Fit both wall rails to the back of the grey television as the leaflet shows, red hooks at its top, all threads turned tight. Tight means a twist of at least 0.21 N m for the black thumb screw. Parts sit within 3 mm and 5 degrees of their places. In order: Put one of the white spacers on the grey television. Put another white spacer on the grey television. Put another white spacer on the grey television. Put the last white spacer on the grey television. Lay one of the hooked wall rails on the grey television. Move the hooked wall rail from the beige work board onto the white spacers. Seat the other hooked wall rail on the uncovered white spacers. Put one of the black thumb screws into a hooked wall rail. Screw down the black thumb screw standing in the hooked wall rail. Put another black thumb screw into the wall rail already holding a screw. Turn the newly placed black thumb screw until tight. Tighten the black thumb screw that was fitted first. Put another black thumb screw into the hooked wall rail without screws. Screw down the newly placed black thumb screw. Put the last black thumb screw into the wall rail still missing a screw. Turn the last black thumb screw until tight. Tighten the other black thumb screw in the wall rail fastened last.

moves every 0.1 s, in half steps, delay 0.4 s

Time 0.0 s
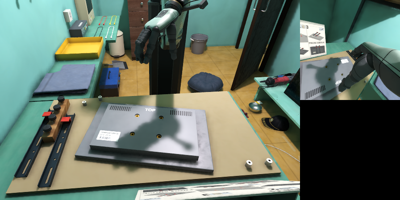C540 R511578402497596471422479441115t519487648i527625649m505626650r484626645e528598494

hold
B505500499
B516500496
B530500492
B538500489
B537500489
B528500491
B514500495
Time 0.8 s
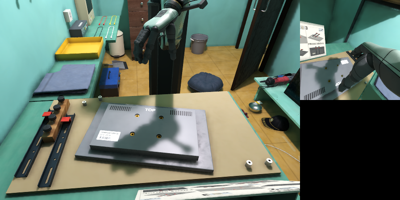C540 R509578399496595470421479442115t519487648i527625649m505626650r484626645e527598491

hold
hold
hold
hold
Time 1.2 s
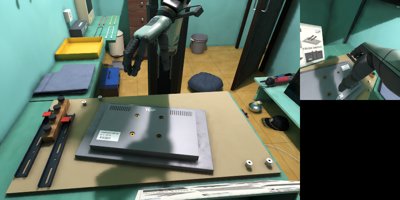C540 R502579383496596472420480444115t519487648i527625649m505626650r484626645e523598476

hold
hold
hold
hold
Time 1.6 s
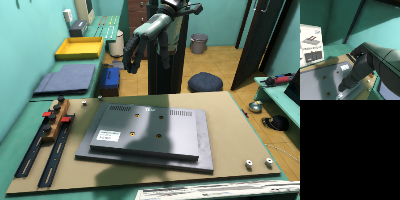C540 R502578385496596471420479444115t519487648i527625649m505626650r484626645e522598475

hold
hold
Ri499500500m500496500
Ri497500500m500472496r500482501
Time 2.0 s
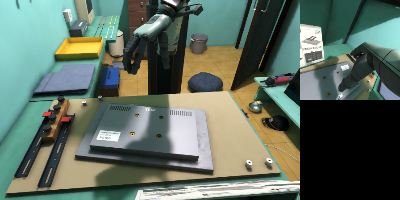C540 R502578384496596471420479444115t519487648i527625649m505626650r484626645e522598475

Ri494500500m501440475r500449490
Ri494500499m502440453r502428457
Rm502464451r503447439
Rm502487471r502479450
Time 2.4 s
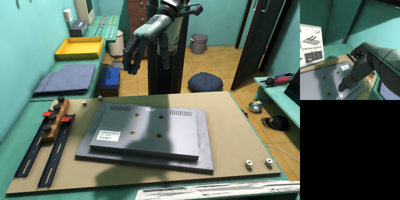C540 R502578384496596471420479444115t519487648i527625649m505622650r484625646e522598475

hold
Rm500498494
Rt500501500i499500500r500500498
R489508506499504499500t500504501i499497500
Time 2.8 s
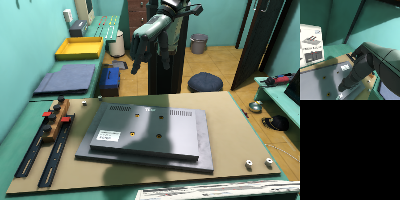C540 R502578384496596471420479444082t519487647i520621650m507555599r486548593e522598475

R474520517498510496500t500507501i500494500m500500499
R456532528495516493500t500509501i500491500
R441542536494520492500t500510500i500491499
R433550542492524491500t500511500i500490500
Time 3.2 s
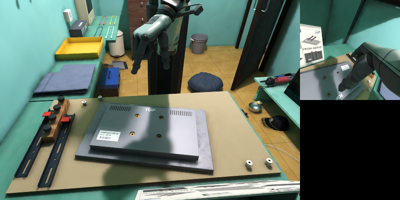C540 R502579384496596471420479444079t520488648i520619650m507553591r486549580e522598475

R430554542491526492500t500511500i500490500
R429556544491526492500t500511500i500490500
R430556545491526492500t500511500i500490500
R430554545491528492500t500511500i500490500
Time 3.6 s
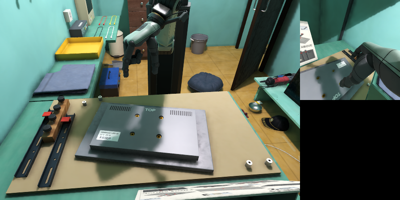C540 R491587391497595468412483456061t520500649i520608650m508553590r486549580e520600484

R429554544490528493500t500510500i500489500
R429554544488526495500t499510500i500489500
R430556545488526495500t500510500i500495500
R430556545488528495500t500505500
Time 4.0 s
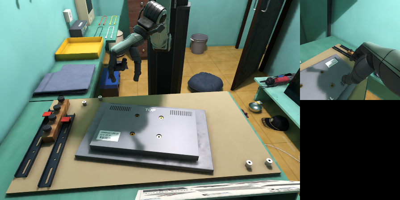C540 R475599400497592462404487475041t520514649i520595650m508553590r486549580e518603499

R430554545490528496500t501505499i501491498m500500499r500500499
R430554545490526496500t500499500i500498500m500500499
R430556545489526498500t500502500i500499500m501500500
R429556544489528498500t500506499i500496499m501500500
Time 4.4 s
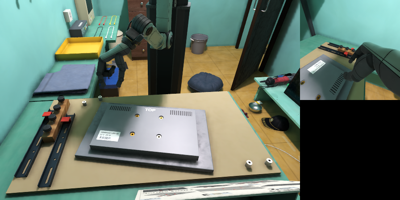C540 R459611409494589455400492496023t519526649i520585650m508552590r486549580e520604510

R430554542489528498500t501517496i502484496m500500497r500500497
R436550539489526501500t500501500i500501500m499500501r500500501
R444546536490522502500i499507502
R458534526493516502500t499492502m500500502
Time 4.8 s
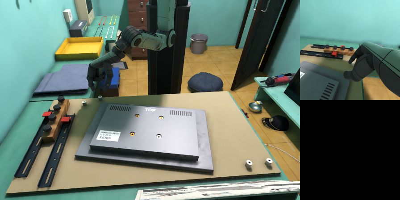C540 R443623419488585449401496517019t520528649i520581650m508552589r486549579e524603516

R473520516497512500500
R486510506
R496504502499502501500
hold
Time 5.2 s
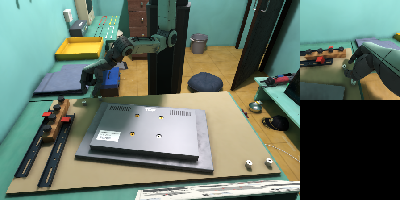C540 R429634427480581445406500534014t520532648i521580650m508552590r486548580e526603517

R500498500t500502500i500499500
Rt500504499i500497499m500500499r500500499
Rt500501500i500499500m499500500
Rt500501500i500498500m499500500
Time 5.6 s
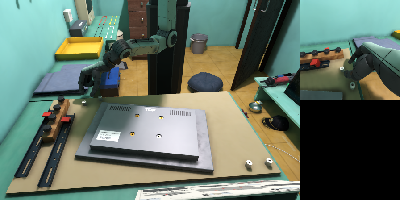C540 R427636429478580444407500537017t519530649i520581650m508552590r486549580e526603516

Rt500505499i500495499m500500498r500500499
Rt500500501i500501500m501500500r500500501
Rm500500501
Rt500497501
R497506495
R495514485
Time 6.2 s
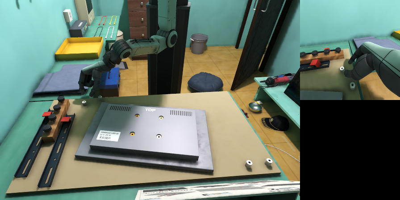C540 R427635428477580444407500537012t520534648i521578650m507552589r486549579e526603516

R492520479
R492522476501500499500
R493520478
R492516479t500503500i499500500
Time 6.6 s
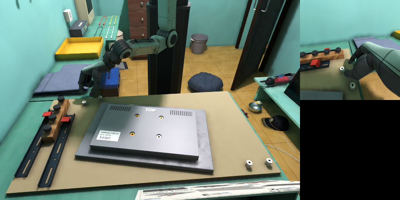C540 R426636428477580444407500537014t519532649i521580650m508552590r486549580e526603516

R494512486t500506500i500496500
R497508492t500506500
R498502496t500506500i501495500
Rt500505500i500495500
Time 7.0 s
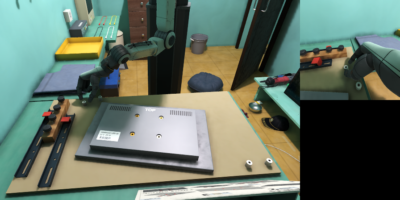C540 R425641423478580445407500538015t519532649i521580650m508552590r486549580e522604512

R500500500t500505500i500495500
Rt500502499i500498499
Rt501507498i501494498m500500498r500500498
R500494500t501511496i502490497m500499496r500500496
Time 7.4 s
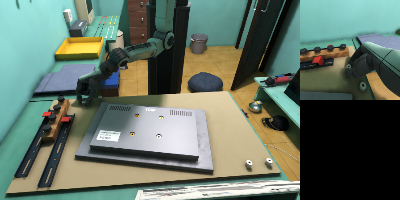C540 R424642421478580445407500538006t520539649i521576650m508552590r486549580e521604511

R501486499t501513496i502488497
R508474494t501513496i502488496m500500496r500500496
R518466486500496500500m500500496r500500497
R534462474500492500500m500500496r500500497
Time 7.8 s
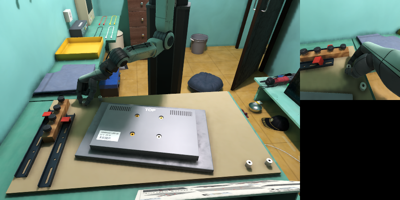C540 R424642421478580445407500538003t520541649i521574650m508552589r486549580e521604511

R547460462500490500500t503512497m500500496r500501497
R558462453500488500500
R568466445500486500500m500500496r500501497
R573474442500486500500
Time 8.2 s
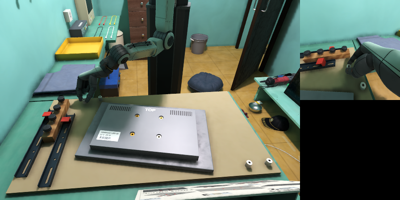C540 R426637419478580444407500537001t518542648i522573650m508552584r486549574e521604510

R575480444499484499500m500501497r500501497
R575490444499484499500
R575496441499484499500
R576502439501484499500t504512496m500501499r500501499
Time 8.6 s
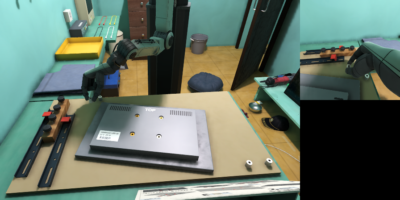C540 R439629410483580443404500529001t518542649i522573650m508552580r486550571e520604510

R576506439501484499500
R576510442499484499500
R575510444499484499500
R569510447499484499500
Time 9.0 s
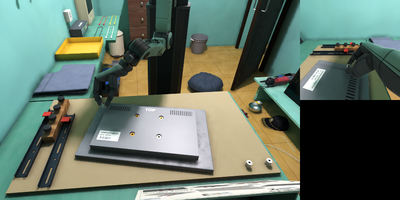C540 R456626397489580441402500518002t518542649i522573650m508553577r486551568e519604508

R561510453500486497500
R545506465501490499500
R528504477500494500500
R514502488499496499500
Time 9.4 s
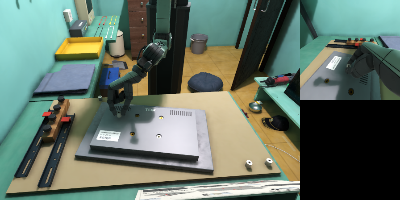C540 R473628384496580440400499507002t519543648i522573650m508554576r486552568e519603502

hold
R500498500
hold
hold
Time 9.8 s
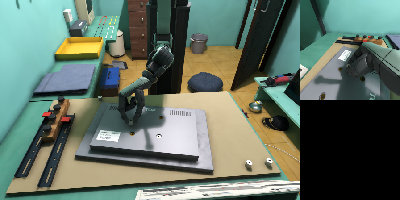C540 R484629376500580441400500499002t519543648i522573650m508554576r486552568e519603498

R501500490504500501500
R500500479510500501500
R500502467517500499500
R499502459521500500500
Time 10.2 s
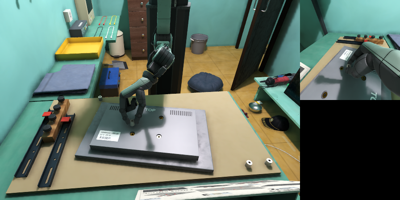C540 R484629375501580440400500498002t519543648i522573650m508554576r486552568e519603498

R501502463518500500500
R501504472516500501500
R501506484514500499500t504511497
R500506492511498499500
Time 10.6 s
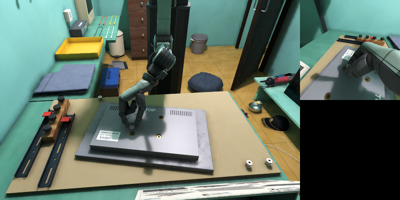C540 R484630370501585448400500498002t519543648i522573650m508554576r486552568e519602490

R498506496508500500500
R500504497504500501500
R503502497
R504502498
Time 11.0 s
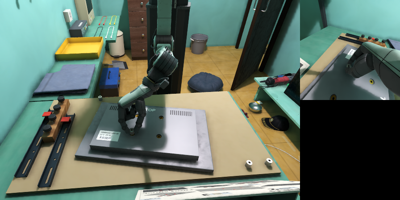C540 R485631365501591458400500498002t520542648i522573650m508554576r486552568e519599478

R501500501496500499500
R500500503490500499500
R499502504482500500500
R499504510476500500500t502510497i501490497
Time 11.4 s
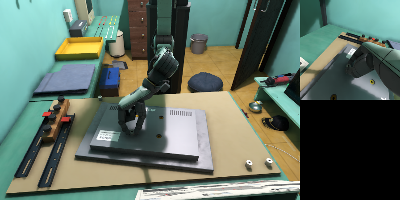C540 R485632365501592461400500498002t521542648i522573650m508554576r486552568e519598476

R499506510474500499500t501504499i500496499
R499506510476500500500t500499500i500501500
R499504507484500499500
R500502503494500500500t500499500
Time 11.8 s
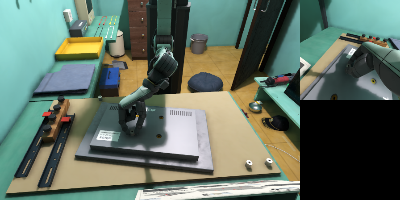C540 R485632365501588452400500498002t521542648i522573650m508554576r486552568e519599480

Ri500501500
Rt501498500i500502500
Rt500493500i499505500m500500502r500499502
Rm500498505r500499506
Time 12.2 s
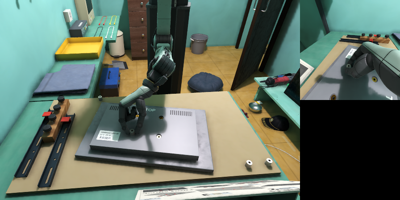C540 R485633366502580440400501498005t520540649i521575650m508554576r486552568e519602490

Rm500496507r500499506
Rt499498500i499500500m500499508r500499507
R500494500i500499500r500499506
R500486500m500500503r500498505
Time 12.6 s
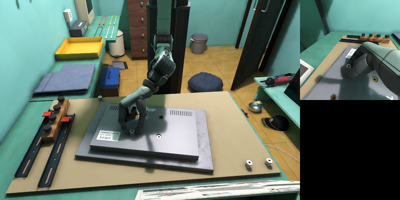C540 R485633366501580440400500498011t521536649i521579650m508554577r486551569e519602490

R495482509m500500503
R488480519500498500500
R475484537500494500500m500501502
R462490554500492500500m500501502
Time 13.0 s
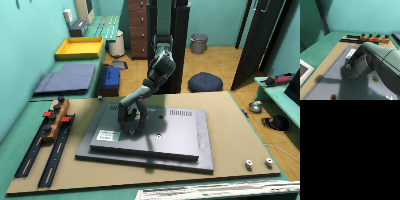C540 R485632366501580440400500498014t520533649i520580650m508552586r486549578e519602490

R454494569500492500500
R450498576500492500500
R448500579501490501500
R446500581501490501500
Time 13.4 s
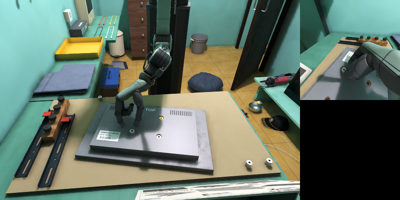C540 R481628372503580440400500495014t520533649i521580650m508552588r486548579e519602494

R446498581500490500500
R446498581500490500500
R448500579501490501500
R449504578501490501500
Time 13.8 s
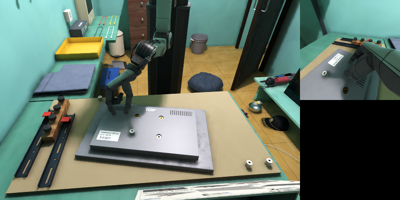C540 R470628389508581441401500487014t520533649i521580650m508552589r486548579e520604508

R449508575501492501500
R452508572501492501500
R452512572503490500500
R452516572501490501500
